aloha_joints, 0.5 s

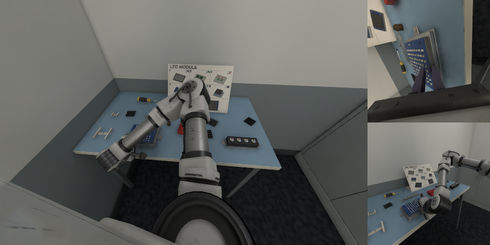R joints -10 105 -113 131 -132 97 -137, 533 365 39, 75 16 -64, -62 -14 -77, 17. Torso joints 586. Base. Camera 247 24 579, 66 20 -72, 29 -96 0
[-0.167, 1.834, -1.972, 2.288, -2.306, 1.686, -2.383, 0.15, 0.586, 0.000, 0.000, 0.000]

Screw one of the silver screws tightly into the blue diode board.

[-0.165, 1.856, -1.934, 2.312, -2.264, 1.705, -2.382, 0.16, 0.586, 0.000, 0.000, 0.000]
